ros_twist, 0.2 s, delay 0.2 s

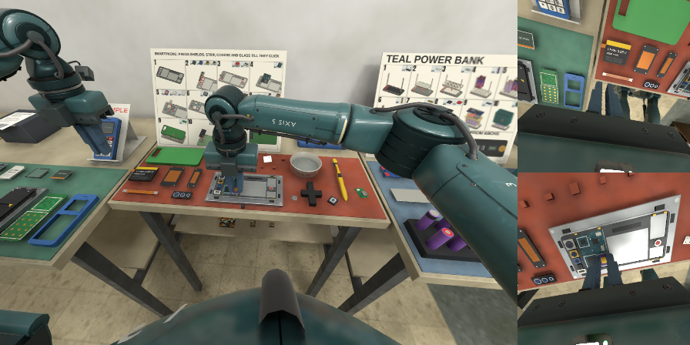R 439 91 28, 0 0 -100, 0 -100 0, 12. L 437 387 131, -1 0 -100, 0 -100 0, 8. Base. Camera 112 7 386, 73 6 -68, 8 -100 0

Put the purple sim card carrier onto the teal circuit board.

right_twist: {linear: {x: 0.000, y: 0.000, z: 0.000}, angular: {x: 0.00, y: 0.00, z: 0.00}}
right_gripper: {position: 0.027}
left_twist: {linear: {x: 0.000, y: 0.000, z: 0.000}, angular: {x: 0.00, y: 0.00, z: 0.00}}
left_gripper: {position: 0.009}
cmd_vel: {linear: {x: 0.000, y: 0.000}, angular: {z: 0.00}}
